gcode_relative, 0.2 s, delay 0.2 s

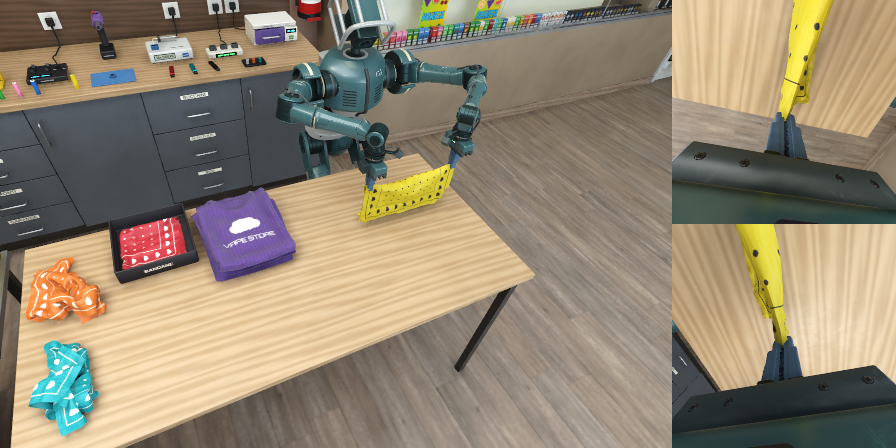R 529 -179 192, 0 -1 -100, 100 -1 0, 2. L 530 174 191, 1 0 -100, -100 1 -1, 2. Base. Camera 1424 -791 1102, -61 34 -72, 43 90 6

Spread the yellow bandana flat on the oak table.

T1 G91 G1 X3.0 Y0.1 Z22.3 A0.0 B0.0 C0.0 S0.0
T2 G91 G1 X3.9 Y-0.4 Z22.3 A0.0 B0.0 C0.0 S0.0
